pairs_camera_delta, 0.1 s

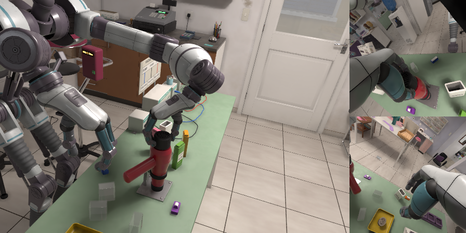R -197 86 631, -11 87 48, 94 25 -22, 57, tips 21 19 153, 30 97 155, 5 96 155. L -42 71 932, -12 87 48, 91 -9 40, 50, tips 22 -23 153, 30 -93 155, 6 -94 155. Camera 740, 11 -87 -48

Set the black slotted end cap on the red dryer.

R: position x=+0 y=+0 z=+0 rotation rx=+0.0 ry=-0.1 rz=+0.0 thumb thumb_x=+0 thumb_y=+0 thumb_z=+0 index index_x=+0 index_y=+0 index_z=+0 middle middle_x=+0 middle_y=+1 middle_z=+0 | L: position x=+0 y=-1 z=+0 rotation rx=-0.1 ry=+0.4 rz=+0.2 grip=+1 thumb thumb_x=+0 thumb_y=+1 thumb_z=+0 index index_x=+0 index_y=-1 index_z=+0 middle middle_x=+0 middle_y=-1 middle_z=+0
